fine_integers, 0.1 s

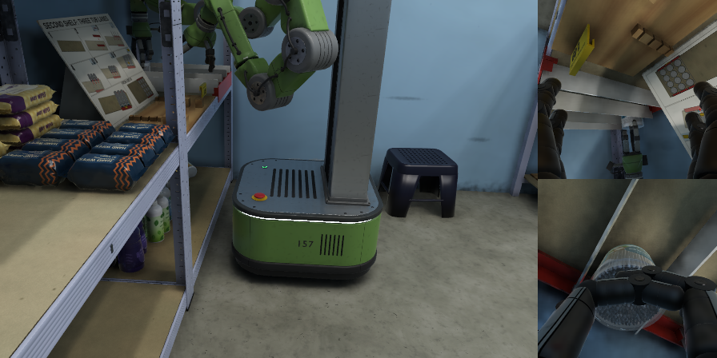R 639 -386 560, 0 0 -100, -55 83 0, 0, tips 18 28 96, 18 -2 118, -18 50 147, -18 -51 147. L 392 -85 610, 46 -43 -78, 79 59 13, 126, tips 18 74 147, 18 -74 147, -18 -74 147, -18 74 147. Base. Camera 68 1320 817, 4 -92 -39, -100 -5 3
63864,-38553,55981,-9021,30056,28,0,1842,2821,9598,1842,-203,11823,-1842,5035,14722,-1842,-5078,14710,39216,-8472,61017,11623,21869,-2359,12610,1840,7400,14655,1842,-7411,14674,-1842,-7403,14694,-1842,7353,14706,0,0,0

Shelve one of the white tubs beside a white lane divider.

63866,-38543,55868,-9026,30063,8,0,1842,2916,10304,1842,-1103,10883,-1842,5986,14656,-1842,-5877,14705,39232,-8478,61010,11621,21855,-2350,12610,1840,7403,14651,1842,-7381,14682,-1842,-7336,14692,-1842,7437,14721,-1,0,1
